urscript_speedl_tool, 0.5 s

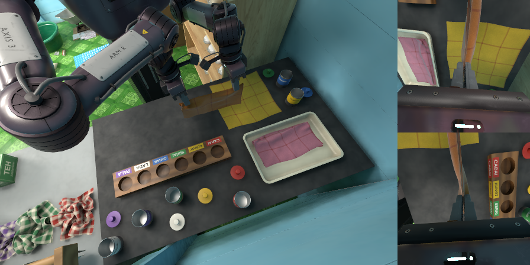R -90 534 375, 24 96 -11, 28 -18 -94, 3. L 93 533 429, 20 97 -13, -27 18 94, 3. Base. Camera 693, -7 91 42, 100 8 0

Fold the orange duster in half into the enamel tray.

speedl(in_tool([0.081, 0.093, 0.029, -0.11, 0.02, -0.04]), a=5) # right
rq_move(255) # right
speedl(in_tool([-0.084, -0.091, 0.025, 0.10, 0.05, -0.02]), a=5) # left
rq_move(255) # left
set_base([0.000, 0.000, 0.000])
